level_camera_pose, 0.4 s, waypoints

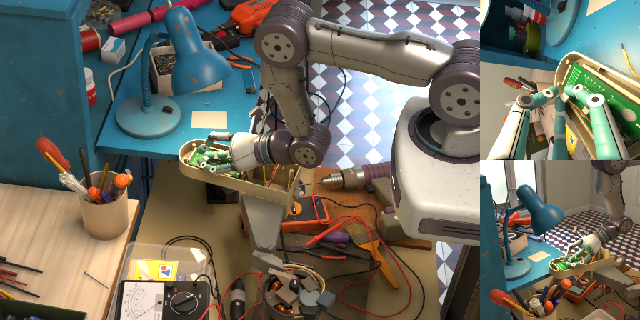R -26 1057 1139, -84 44 32, 35 88 -31, 10, tips 0 -10 123, 12 7 124, -10 6 123. Camera 1103, 3 68 73, 100 -4 0
R493764535416544532535588469010t500500500i500500500m500500500

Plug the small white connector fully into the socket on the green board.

R496764534416544532535588469000i497498499m502499499
